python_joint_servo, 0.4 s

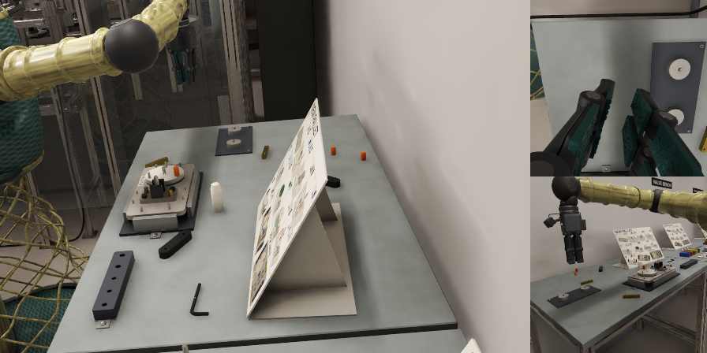R joints 115 63 78 123 -76 -92 17, 594 -273 201, 1 0 -100, 67 -74 0, 21. Torso joints 613. Base. Camera -87 -1940 672, 44 80 -42, 85 -51 -8
arm.servo_j([2.004, 1.097, 1.353, 2.152, -1.321, -1.599, 0.300])
arm.gripper.move(0.021)
torso.move(0.613)
base.move(0.000, 0.000, 0.000)

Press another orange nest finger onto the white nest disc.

arm.servo_j([2.004, 1.092, 1.353, 2.151, -1.320, -1.600, 0.304])
base.move(0.031, -0.002, -0.106)
